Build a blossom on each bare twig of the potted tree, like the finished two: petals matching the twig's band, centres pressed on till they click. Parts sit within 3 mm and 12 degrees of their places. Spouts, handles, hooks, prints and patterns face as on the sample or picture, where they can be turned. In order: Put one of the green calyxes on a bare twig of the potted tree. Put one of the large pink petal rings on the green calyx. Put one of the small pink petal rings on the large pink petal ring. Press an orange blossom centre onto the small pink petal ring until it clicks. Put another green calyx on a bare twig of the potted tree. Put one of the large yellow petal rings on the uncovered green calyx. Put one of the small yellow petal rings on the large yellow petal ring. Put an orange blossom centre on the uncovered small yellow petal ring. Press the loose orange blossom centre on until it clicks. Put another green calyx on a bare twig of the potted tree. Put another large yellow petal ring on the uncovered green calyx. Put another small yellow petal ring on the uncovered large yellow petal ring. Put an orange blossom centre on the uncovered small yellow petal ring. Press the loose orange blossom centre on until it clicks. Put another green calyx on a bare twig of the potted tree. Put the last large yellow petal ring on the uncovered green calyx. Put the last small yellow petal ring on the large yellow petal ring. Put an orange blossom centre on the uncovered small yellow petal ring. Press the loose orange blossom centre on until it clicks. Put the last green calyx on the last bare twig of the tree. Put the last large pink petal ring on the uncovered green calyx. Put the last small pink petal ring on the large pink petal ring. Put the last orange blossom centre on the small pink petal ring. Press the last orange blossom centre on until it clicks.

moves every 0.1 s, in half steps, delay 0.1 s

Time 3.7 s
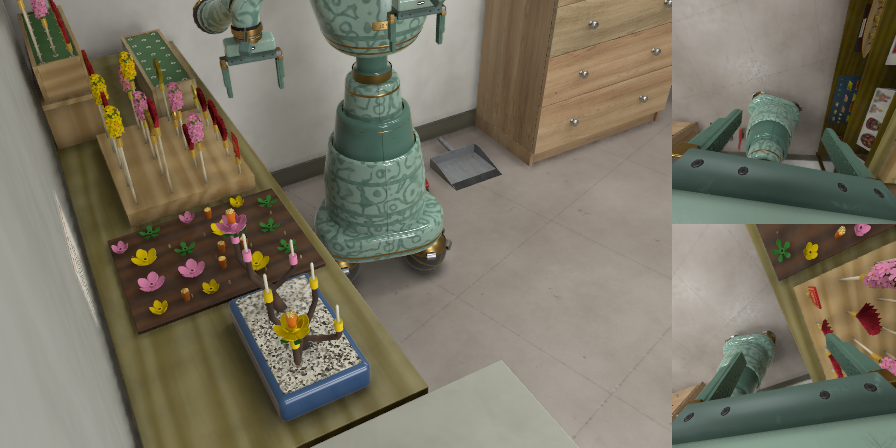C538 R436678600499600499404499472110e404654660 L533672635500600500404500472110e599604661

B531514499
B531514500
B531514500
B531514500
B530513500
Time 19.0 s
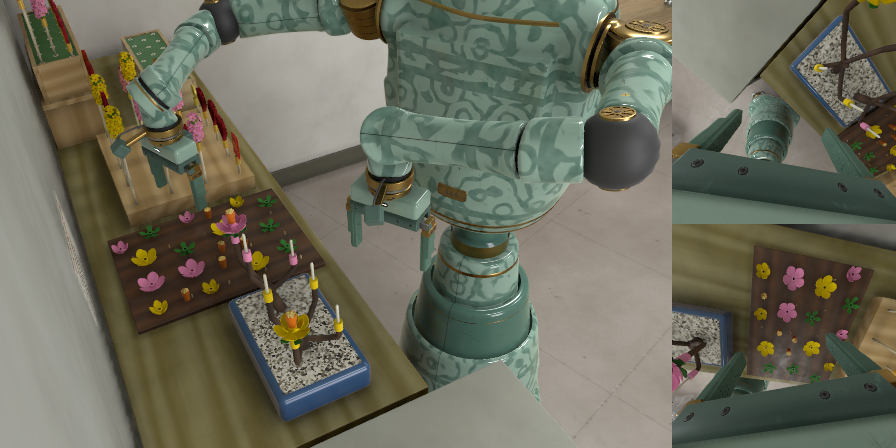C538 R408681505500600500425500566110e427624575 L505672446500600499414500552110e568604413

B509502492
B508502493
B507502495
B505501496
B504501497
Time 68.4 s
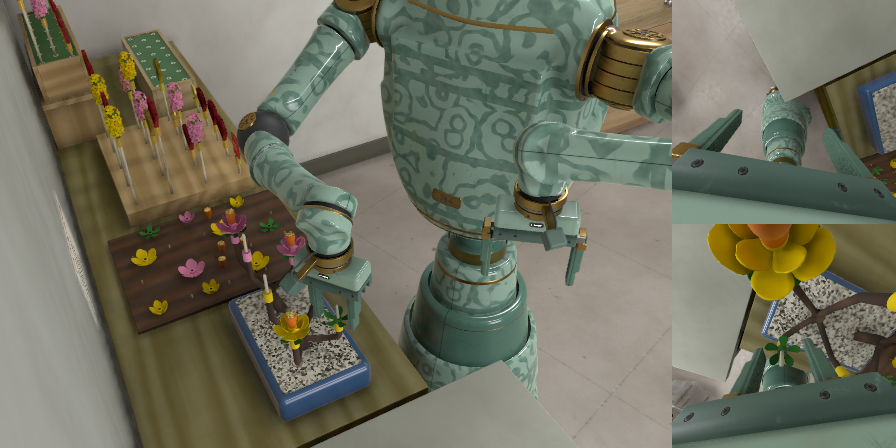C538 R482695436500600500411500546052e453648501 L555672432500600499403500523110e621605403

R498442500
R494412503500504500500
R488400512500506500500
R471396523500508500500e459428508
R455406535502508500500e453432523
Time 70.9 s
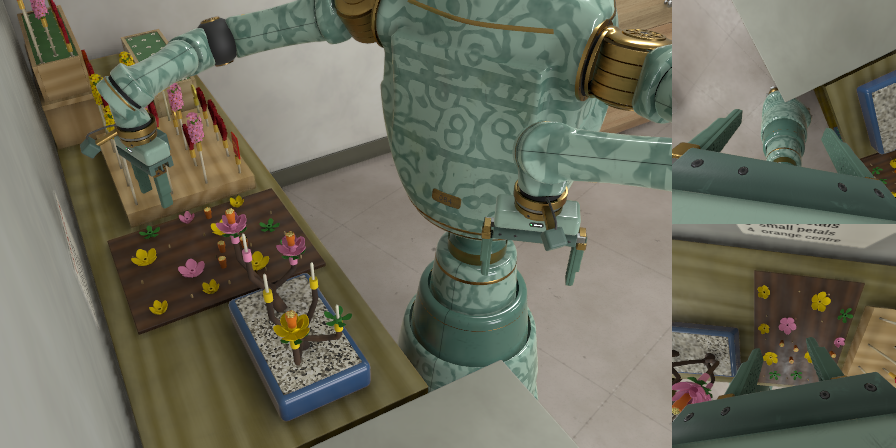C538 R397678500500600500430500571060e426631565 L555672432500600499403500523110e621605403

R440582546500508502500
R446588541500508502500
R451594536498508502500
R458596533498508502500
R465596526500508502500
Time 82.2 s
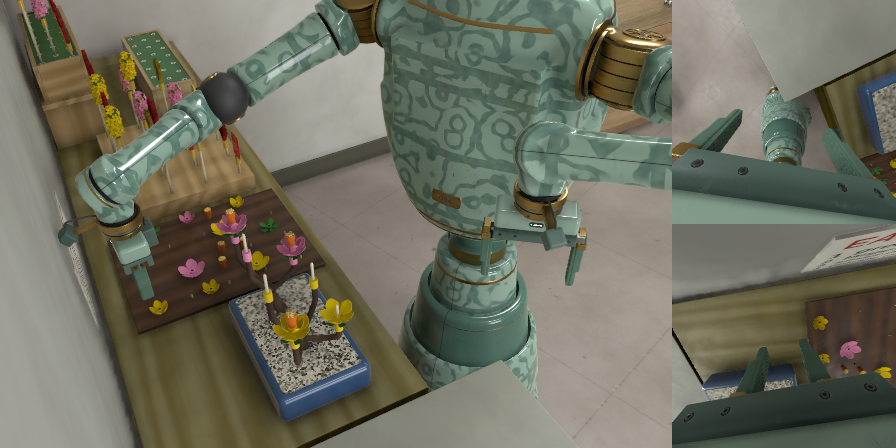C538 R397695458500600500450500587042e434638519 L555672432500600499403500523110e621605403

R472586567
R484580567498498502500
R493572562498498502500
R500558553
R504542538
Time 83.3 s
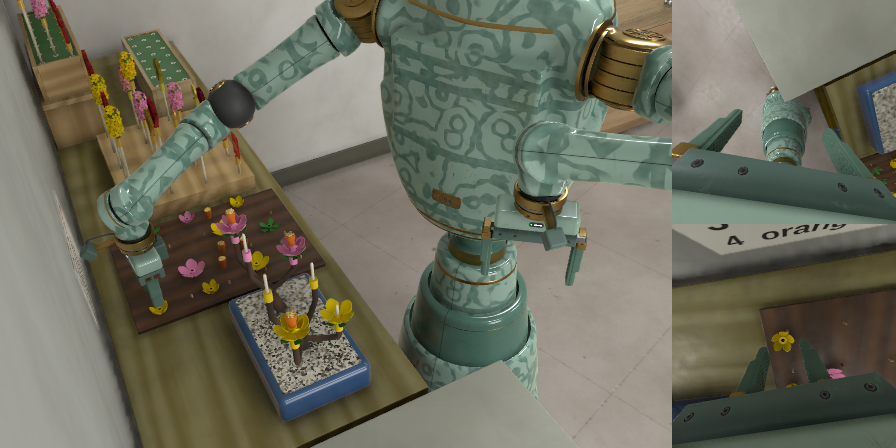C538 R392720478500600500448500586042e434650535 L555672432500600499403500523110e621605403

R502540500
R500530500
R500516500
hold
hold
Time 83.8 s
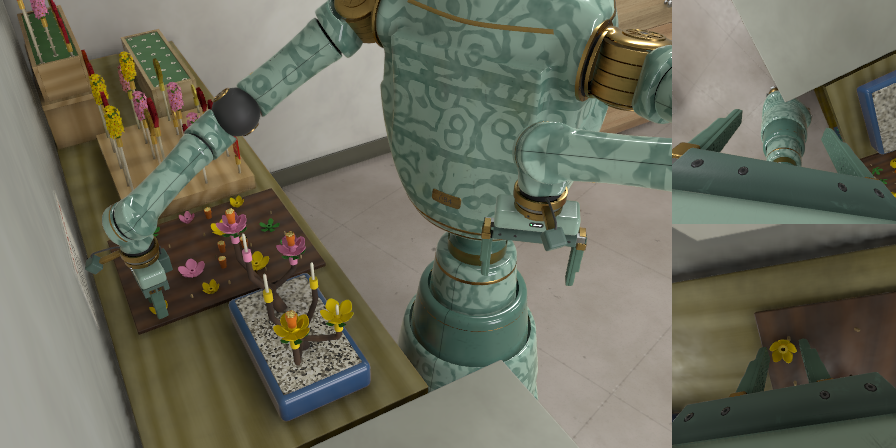C538 R392728478500600500448500586042e437652532 L555672432500600499403500523110e621605403

R500500500500500500497
hold
hold
R500498502500500500497
hold
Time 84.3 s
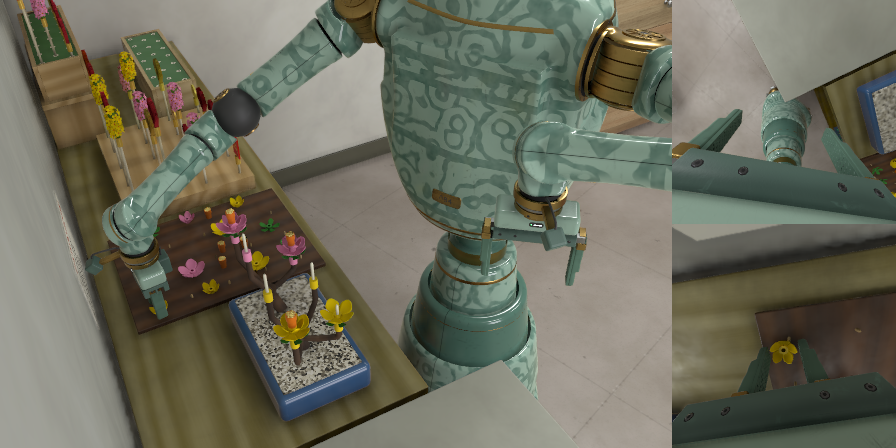C538 R392728478500600500448500586036e437652531 L555672432500600499403500523110e621605403

R502498502500500500497
R502500500
R500500500500500500497
hold
hold
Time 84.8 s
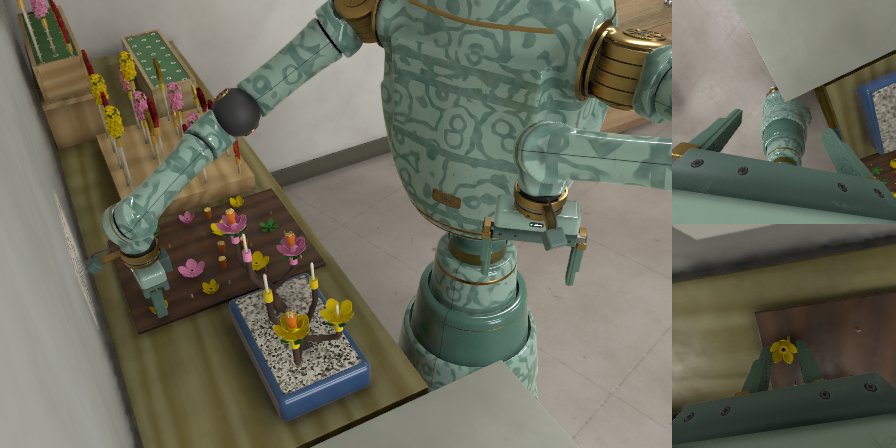C538 R393728478500600500448500586033e437652531 L555672432500600499403500523110e621605403

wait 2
R500470500500498500500
R502440500500496500500
R506410499500494500500
R512394496500490500500
R519384491500488500500
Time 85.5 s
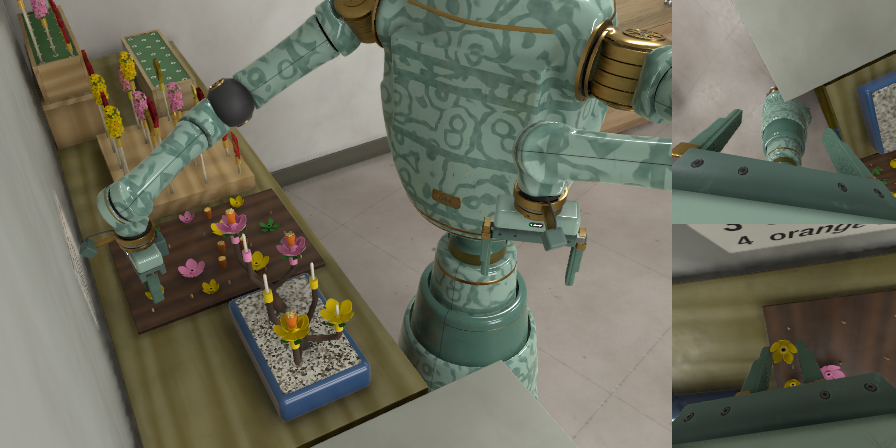C538 R393715478500600500446500584033e434650536 L555672432500600499403500523110e621605403

R526386488500488498500
R536390482502488498500
R545394479502488498500
R555400473502488500500
R562404470500488500500
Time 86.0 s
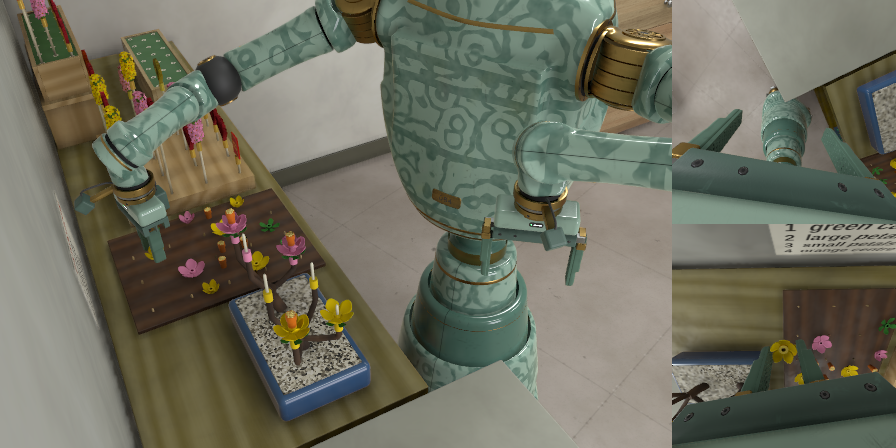C538 R402687474500600500437500578033e429640541 L555672432500600499403500523110e621605403

R570412467500488498500
R575418464502488498500
R583426459502488498500
R588432456500488498500
R592440455500488498500
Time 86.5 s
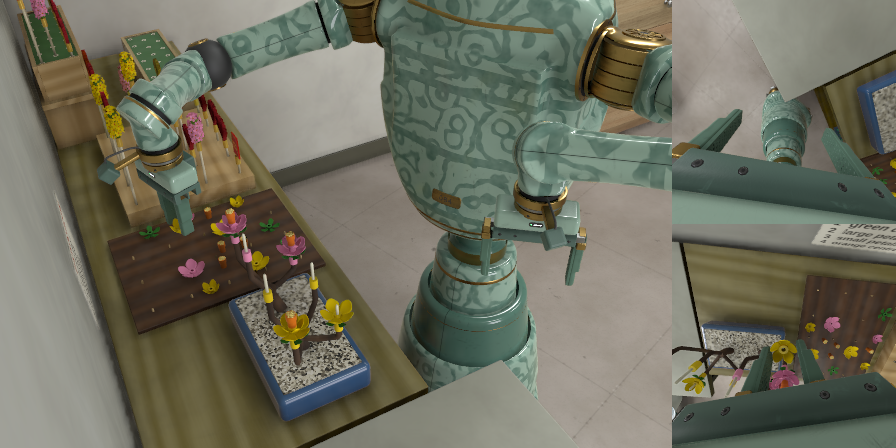C538 R421666464499600500429500570033e426629535 L555672432500600499403500523110e621605403

R596448453502488498500
R600460452502488498500
R602470450500488500500e522478434
R604484450500488500500
R606496449500488500500
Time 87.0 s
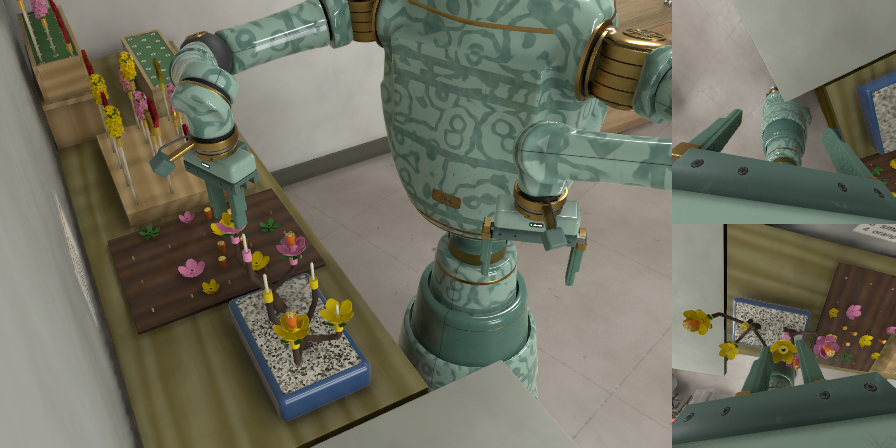C538 R446655452500600500422500562033e429620521 L555672432500600499403500523110e621605403

R602514452500488498500
R600528452498488498500e545524434
R592548455498488498500e547544440
R583564461498488500500e549554450
R566578470500488500500e547562462
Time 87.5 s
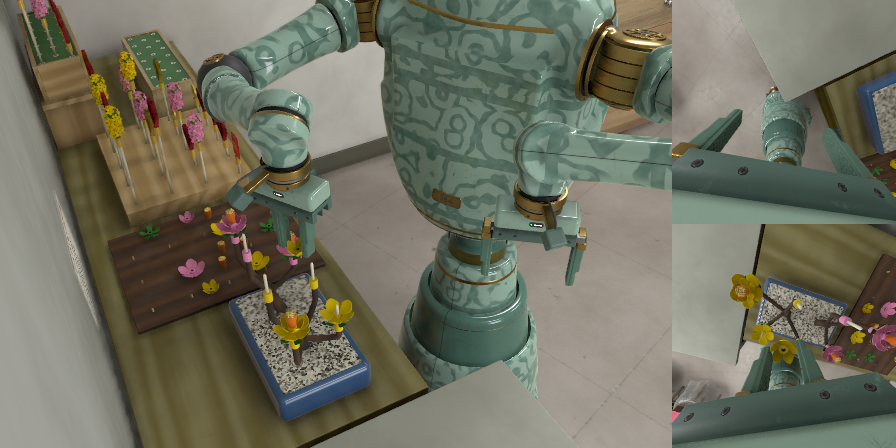C538 R471662439500600500416500554033e440623504 L555672432500600499403500523110e621605403

R551580476500490498500
R532572485500492498500
R519554491498494500500
R508530497
hold
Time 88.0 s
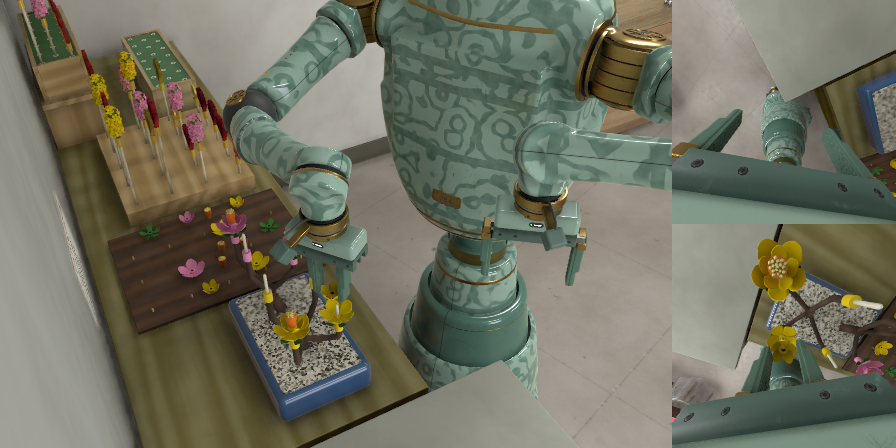C538 R481680434500600500412500547033e449636498 L555672432500600499403500523110e621605403

hold
hold
hold
R503508506
R507516509
R505518507
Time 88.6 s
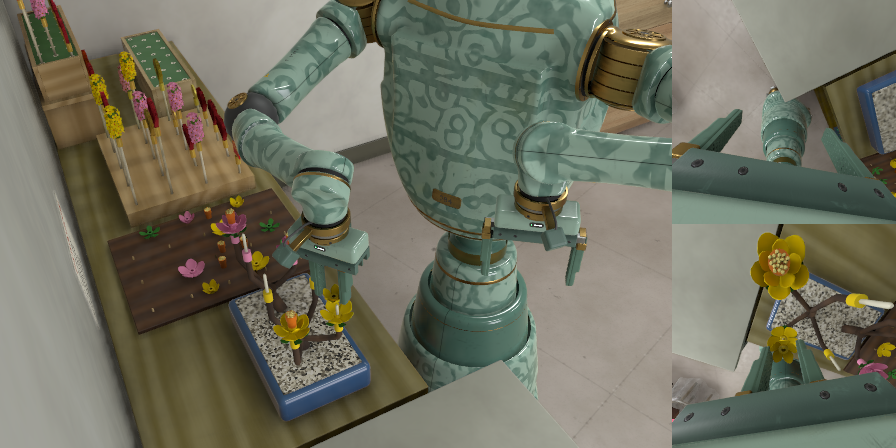C538 R482681435500600500412500547033e450638498 L555672432500600499403500523110e621605403

R502514502
R500512500
R500514502
R500518502
R500522500
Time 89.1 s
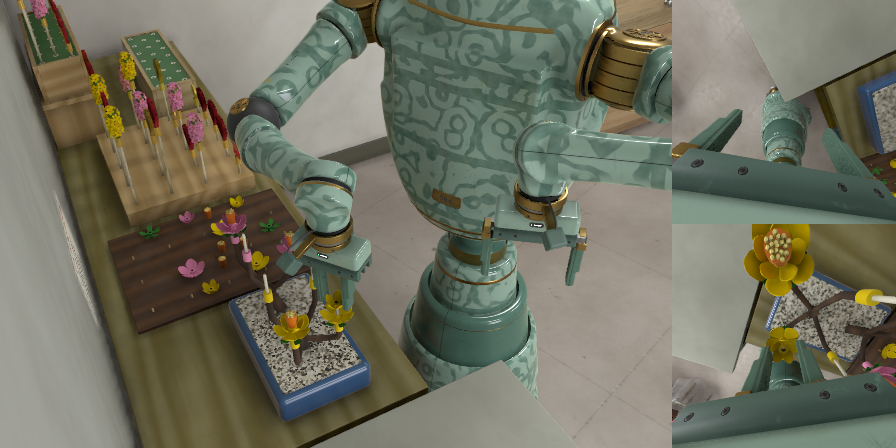C538 R482685435500600500412500547033e450640499 L555672432500600499403500523110e621605403

R500518500
R500514500500500500509e507518505
hold
hold
hold
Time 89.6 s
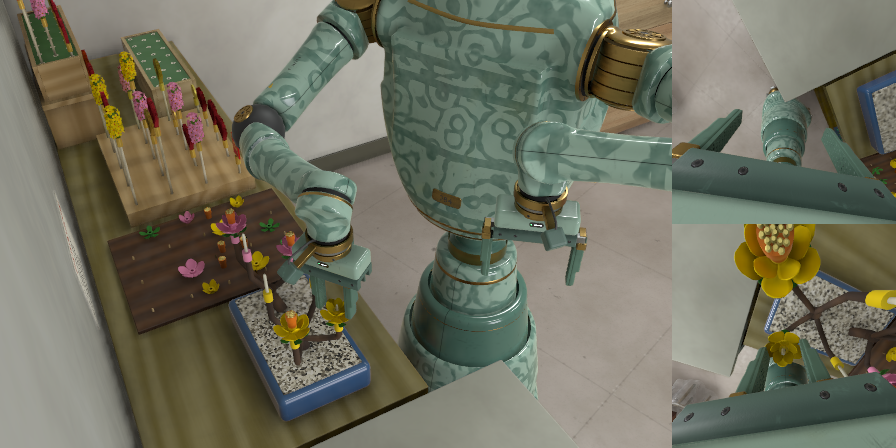C538 R482689435500600500412500547042e452644500 L555672432500600499403500523110e621605403

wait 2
R499474506
R494448515
R480438542
R465446572500502500484
R454462594
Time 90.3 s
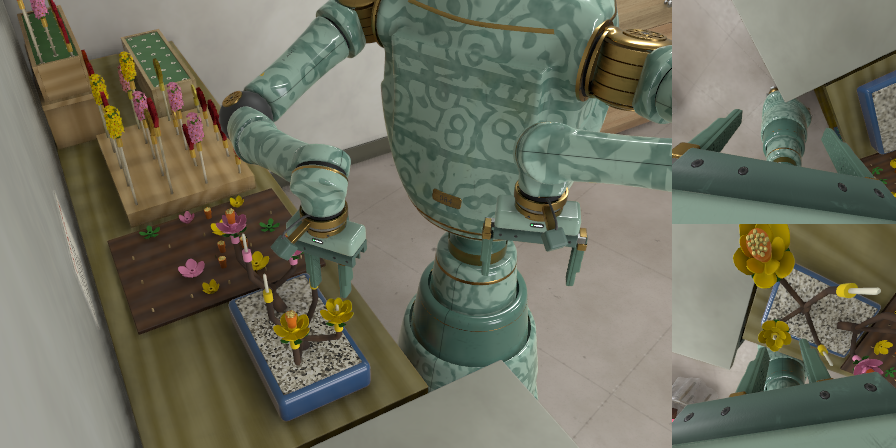C538 R480679441500600499412500547042e447639501 L556672432500600500403500523110e621605403

R451476601e438484586
R449486601e446494593
R449494601e453496600
R447502601502502500500e460498607
R445506602e469498612
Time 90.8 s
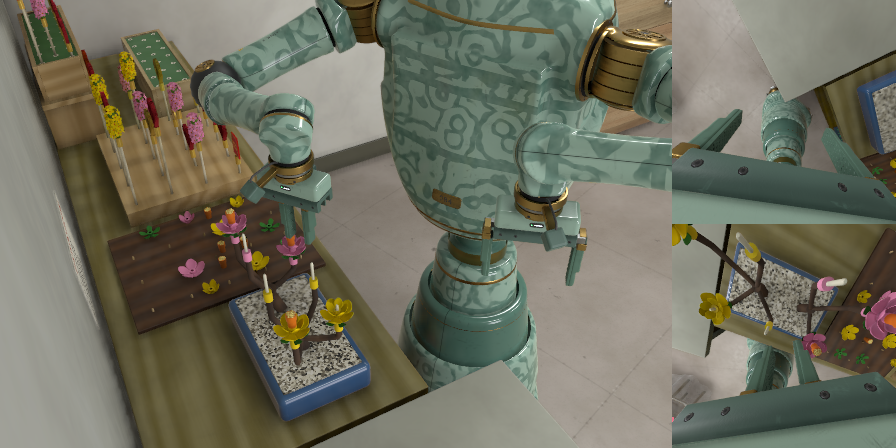C538 R467675466500600499412500548026e431634524 L555672432500600500403500523110e621605403

R445512602e478500617
R445516600502502500500e486500621
R444522596
R442528594
R441532592
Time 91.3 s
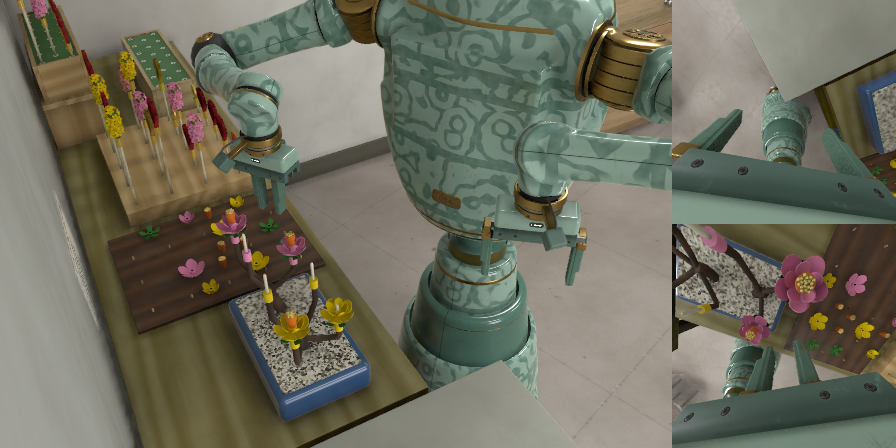C538 R452679491500600499413500549026e426634555 L555672432500600500403500523110e621605403

R441538588502502500500
R440544584
R439550578500502500500
R438558570
R439568564
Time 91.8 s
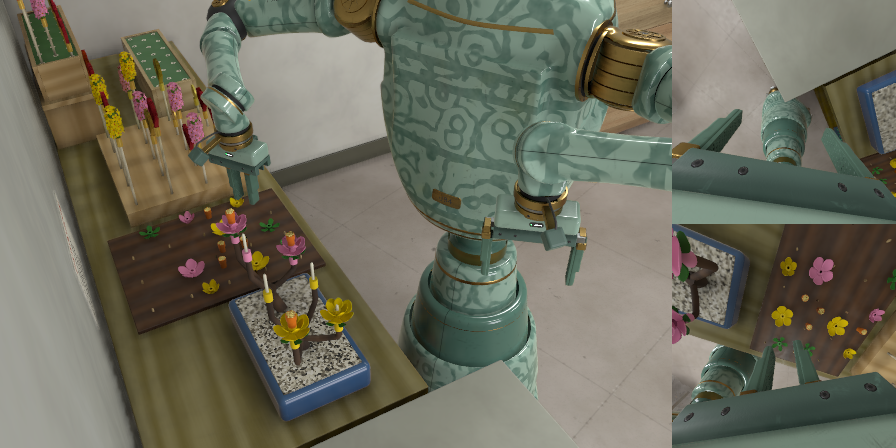C538 R436690513500600500414500550026e431627582 L555672432500600500403500523110e621605403

R441576552
R443584537500502500500
R449586522
R457582507
R469568497
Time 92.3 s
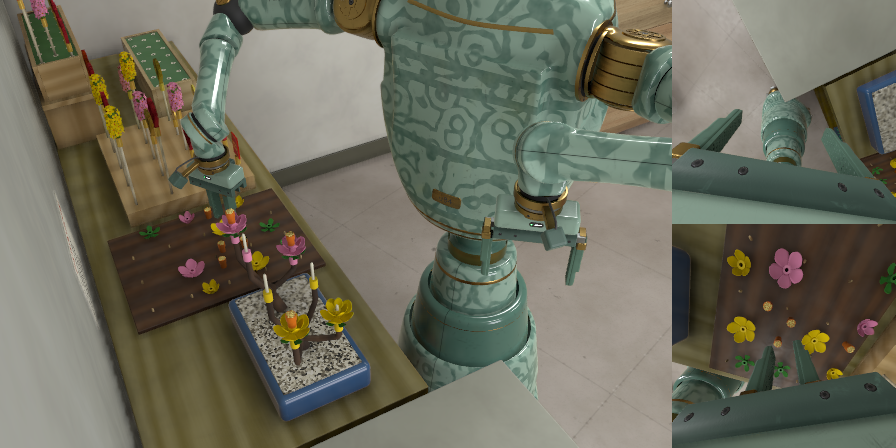C538 R421711523501600500414501551026e433626588 L555672432500600499403500523110e621605403

R481552493
R491528493
hold
hold
hold
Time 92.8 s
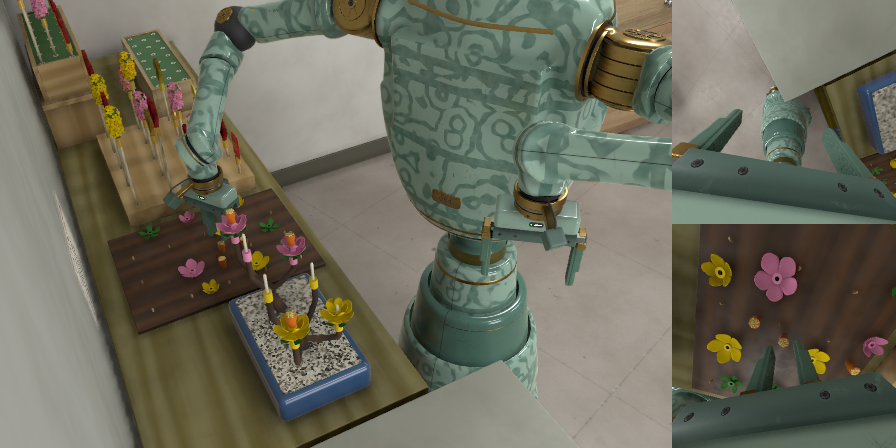C538 R418720522501600500414501551026e433633585 L555672432500600499403500523110e621605403

hold
R500518498
R500534498500502502500
R500540500
R500530500
R500518500
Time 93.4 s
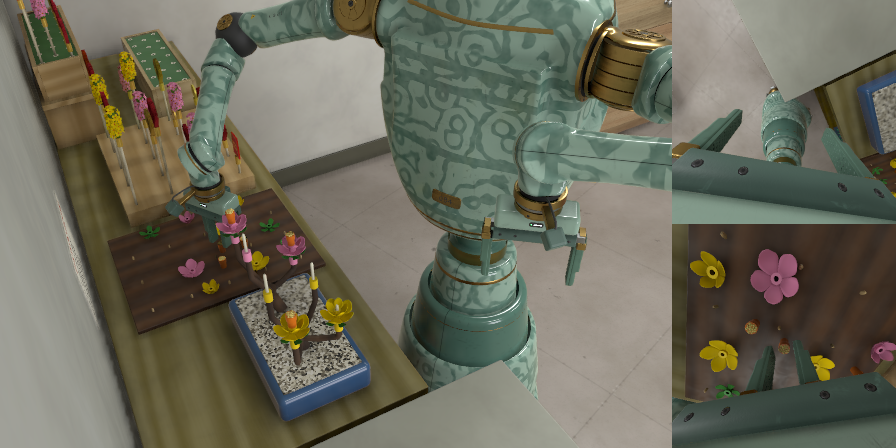C538 R417726522500600500414500552026e434636583 L555672432500600499403500523110e621605403

hold
hold
R502498502500500500474
hold
hold
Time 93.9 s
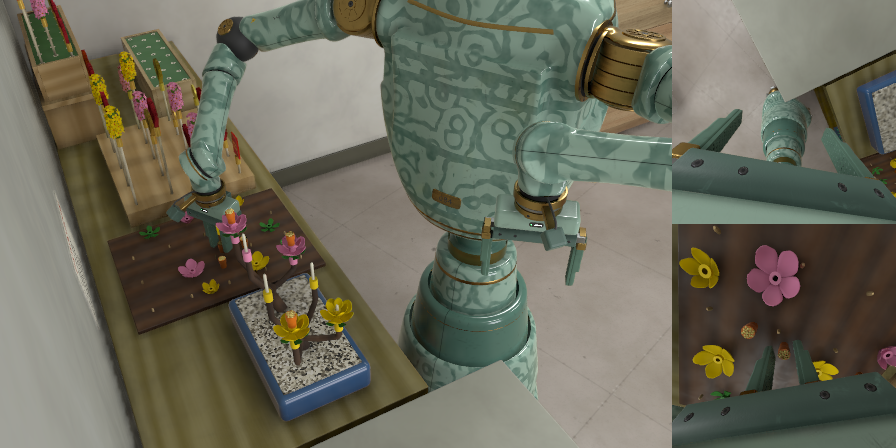C538 R417728522500600500414500552025e434637582 L555672432500600499403500523110e621605403

R500500500
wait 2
R500472500
R502440498
R507410493
R518396485
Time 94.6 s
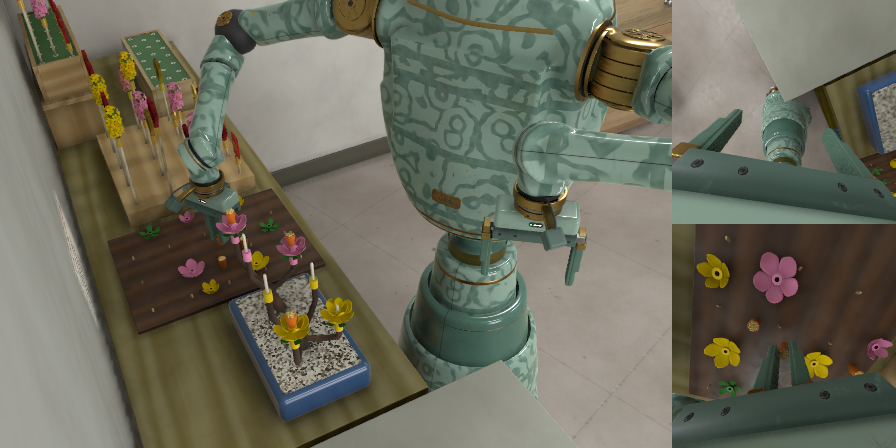C538 R418720522499600500414500552015e433634584 L555672432500600499403500523110e621605403

R530392473
R541398463
R552408454
R561416446
R567424437
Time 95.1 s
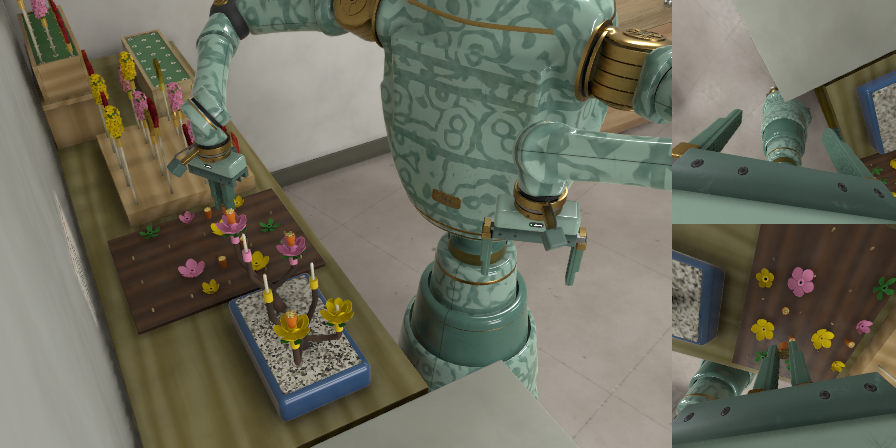C538 R428694513499600500414499552015e432626585 L555672432500600499403500523110e621605403

R569434433
R572442430
R576446426
R577454423
R577460421
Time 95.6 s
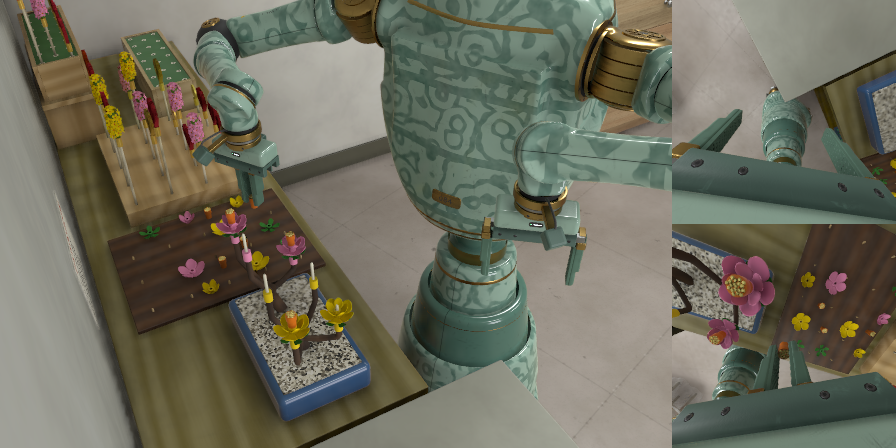C538 R446679495499600500415500552015e427632567 L555672432500600499403501523110e621605403

R577464419
R574470418
R574476414
R573482412e526494381
R571490408e537500385
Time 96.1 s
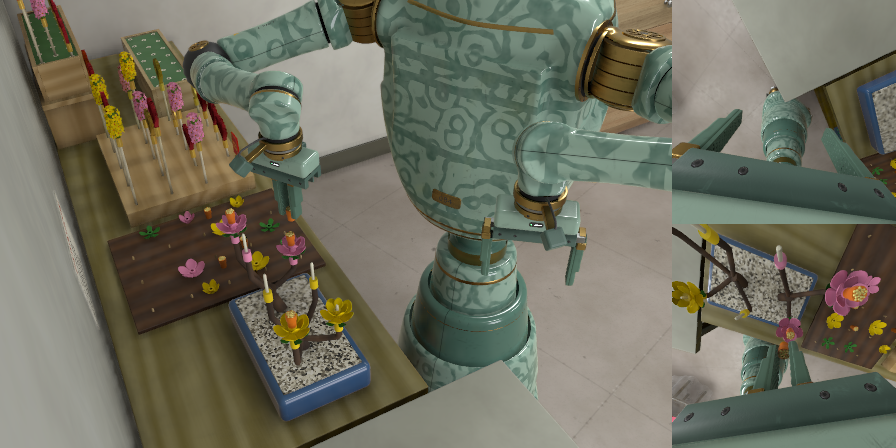C538 R465671473499600500415499552015e426630536 L555672432500600499403501523110e621605403

R567496407e546504392
R560506402e553508399
R551516399e561516408
R538528403e561526424
R523536411e558534443
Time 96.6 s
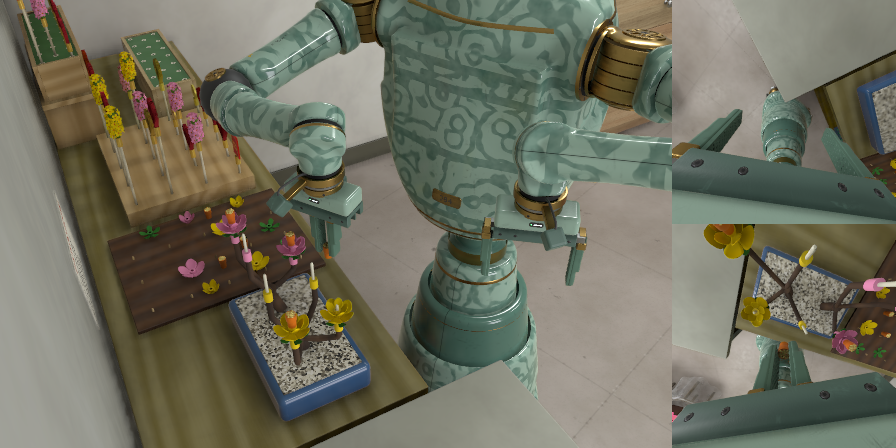C538 R481672448500600501415499552015e439631508 L555672432500600499403500523110e621605403

R506538432
R495534452
R492520477
R495510493
R498502500
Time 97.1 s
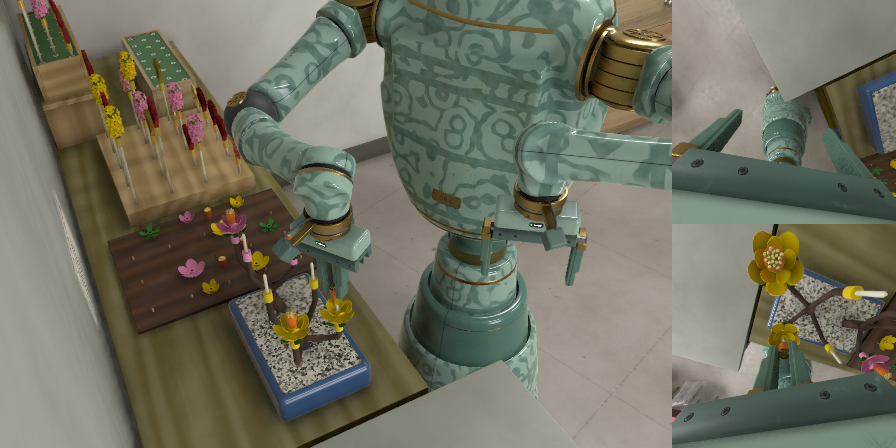C538 R482679435500600500415500552014e450637498 L555672432500600499403500523110e621605403

hold
R500502502
R503510504
R503516504
R503516504
R500514502
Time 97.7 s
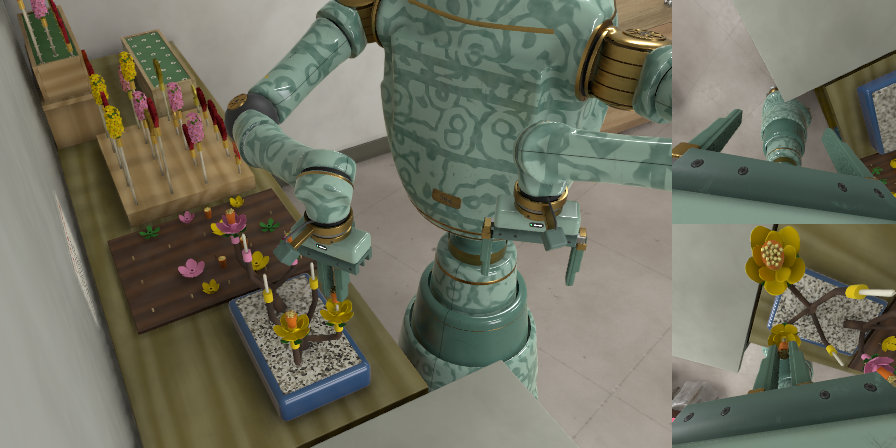C538 R482681435500600500415500552014e450639498 L555672432500600499403500523110e621605403

R500514502
R500512500
R500512500
R500514500500498500500
R500520502
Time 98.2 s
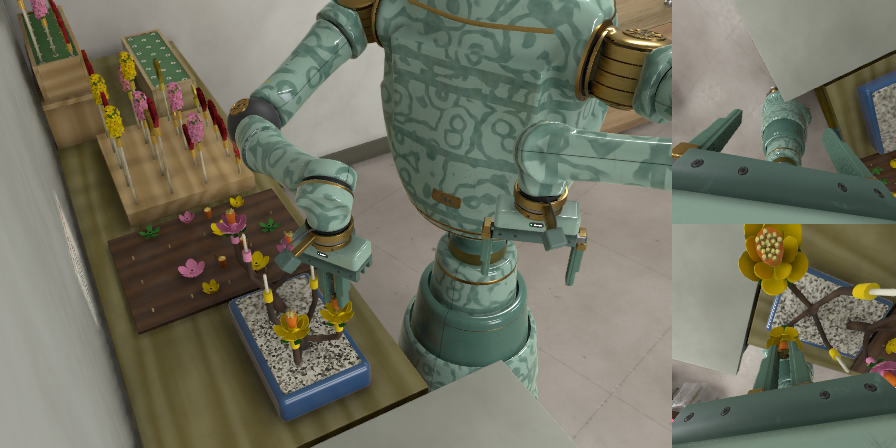C538 R482685435500600500415500552014e450641499 L555672432500600499403500523110e621605403

R500522502
R500522502
hold
hold
R500524502
hold
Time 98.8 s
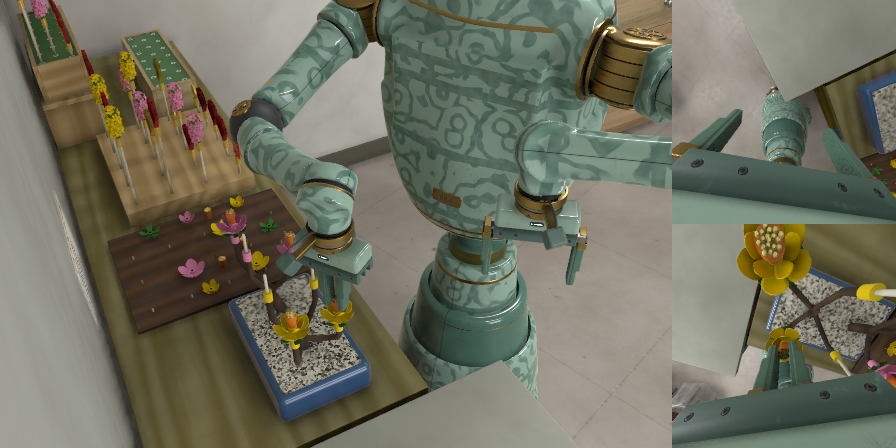C538 R483686435500600499414500551015e451642499 L556672432500600499403500523110e621605403

hold
R500520502
R500516502
R500508502e504510501
R500504502
R500500502
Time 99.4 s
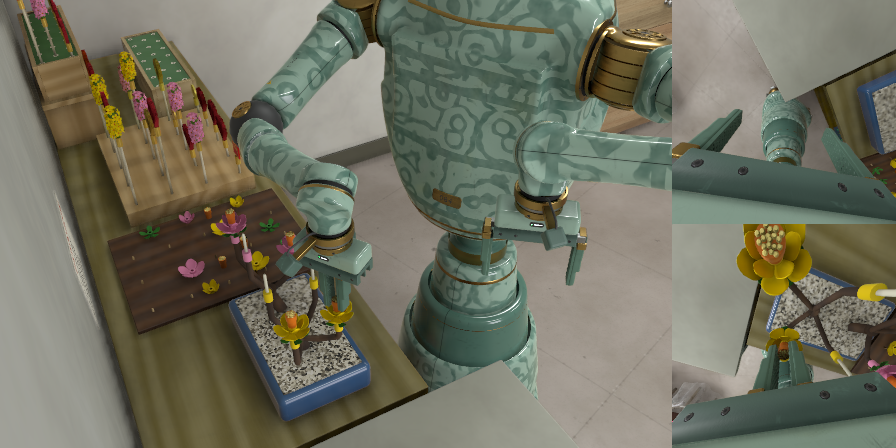C538 R483686435500600500414500551014e451642499 L556672432500600499403500523110e621605403

R500496502
R500494502
hold
hold
hold
R500502500
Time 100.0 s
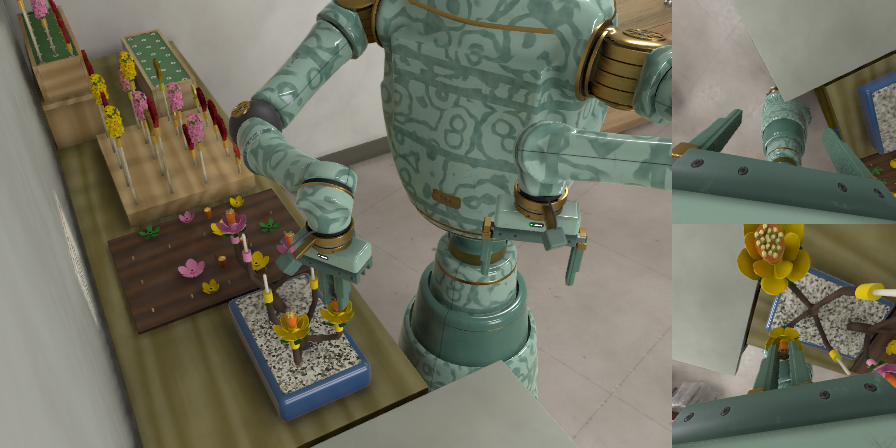C538 R482686435500600500414500551014e451642499 L555672432500600499403500523110e621605403

R500504500500500500512
R502504500
hold
hold
R500496502
R500482502
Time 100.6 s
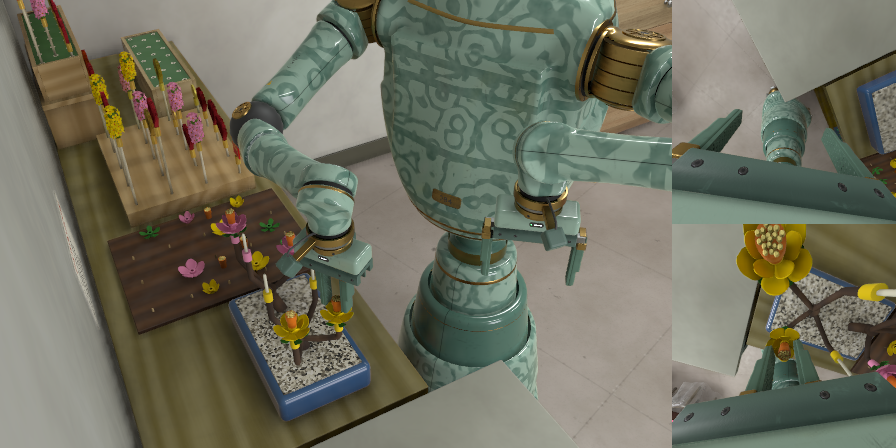C538 R483686435500600500414500551026e451642499 L555672432500600499403500523110e621605403

R500470502
R500476500
R500490500
hold
R500498500500500500473
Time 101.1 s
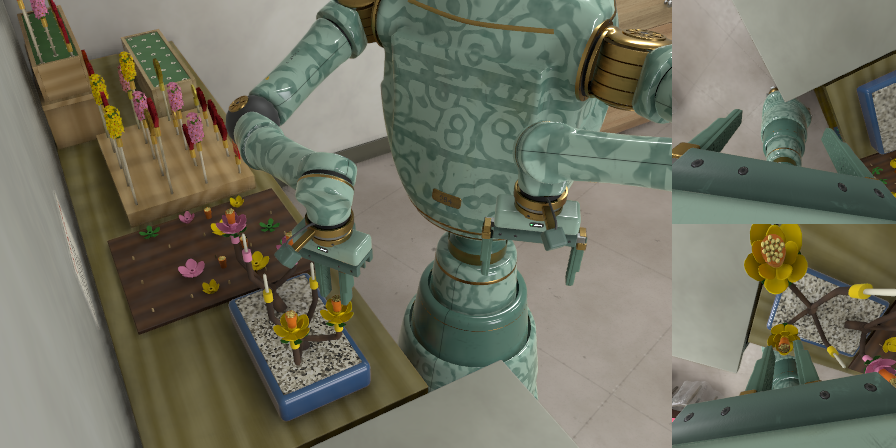C538 R483682435500600500414500551026e450639498 L555672432500600499403500523110e621605403

hold
R500500502
R500500502
hold
R500504500
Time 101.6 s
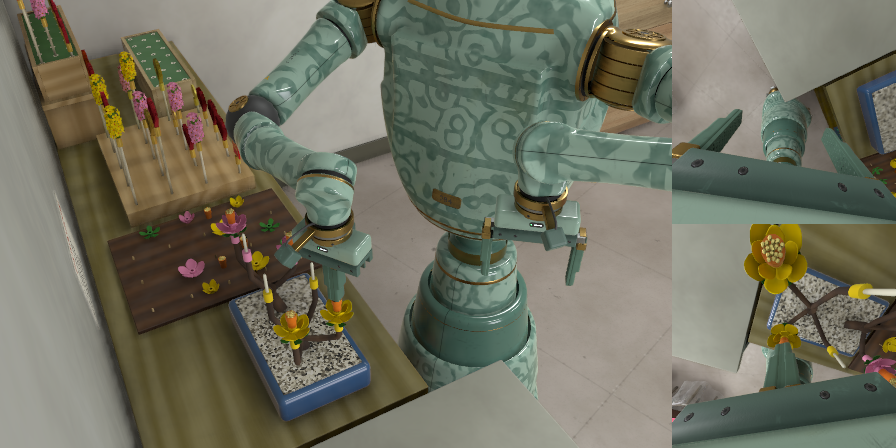C538 R483682435500600500414500551000e450639499 L555672432500600499403500523110e621605403

R500512500
R500520502
R500522502
R500524502
hold
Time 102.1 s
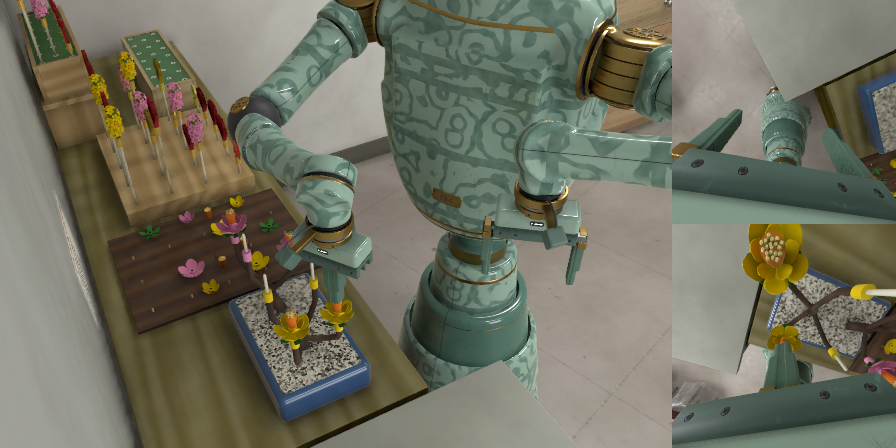C538 R483683435500600499414500551000e450640499 L556671432500600499403500523110e621605403

hold
R500528502
R500534502
R500534502
R500532502
R500524502
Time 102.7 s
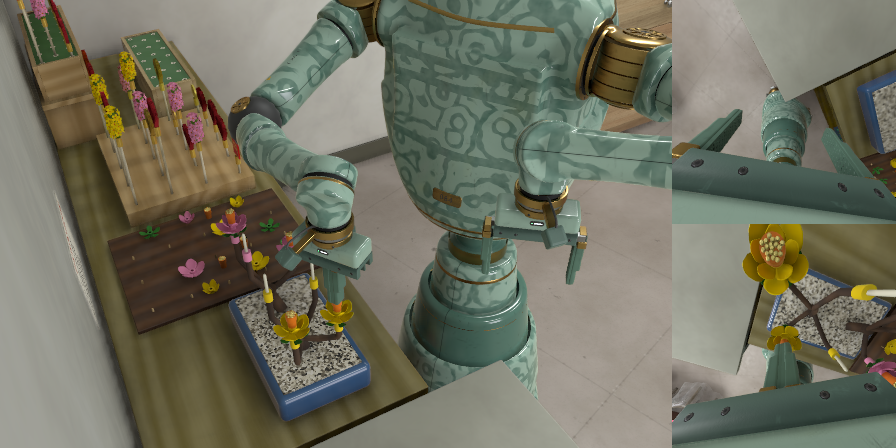C538 R483684435499600499414500551000e450640499 L556672432500600499403500523110e621605403

R500514502
R500502502e502504502
R500490502502500500527e500498500
R500488502
hold
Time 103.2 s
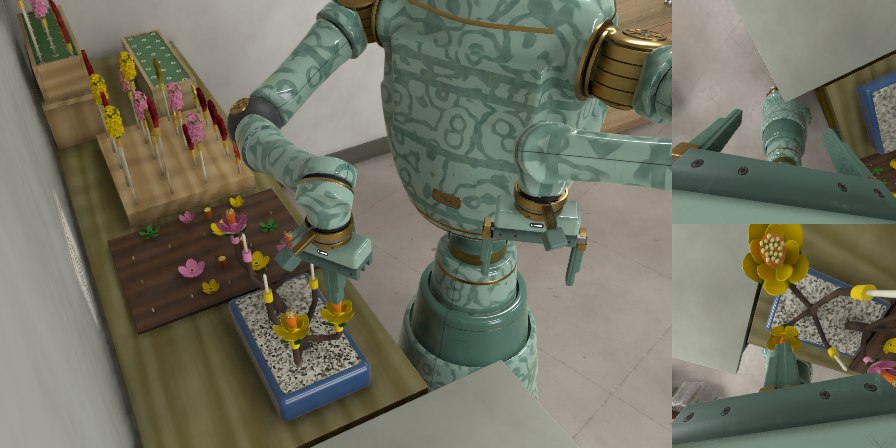C538 R482683435500600500414500551002e450640498 L555672432500600500403500523110e621605403

hold
R500502500
R500516500
R502530502
R502524502
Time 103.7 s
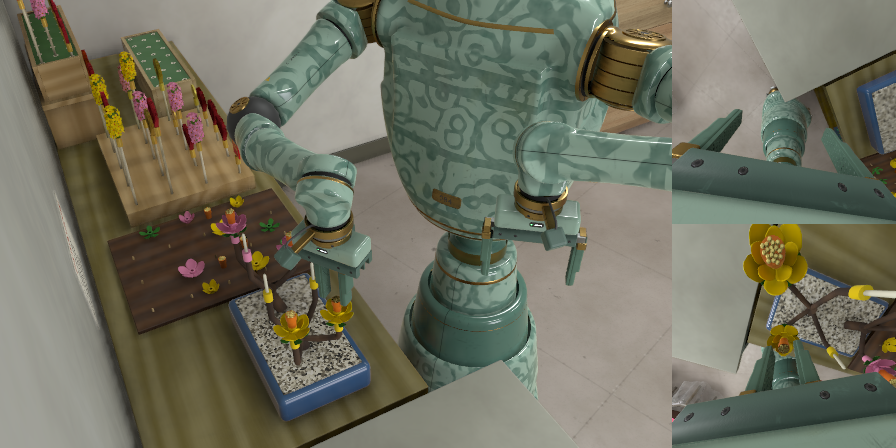C538 R482683435500600500414500551027e451640498 L555672432500600499403500523110e621605403

hold
hold
R500500502498500500473
hold
hold
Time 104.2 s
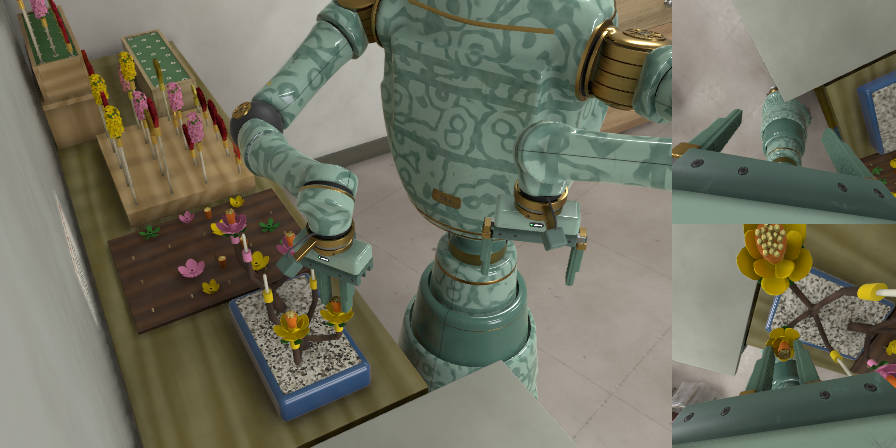C538 R483686435500600500414500551027e451642499 L555672432500600499403500523110e621605403

hold
hold
R500496500
R500494500
R500492500
hold
hold
R500492500500502500512
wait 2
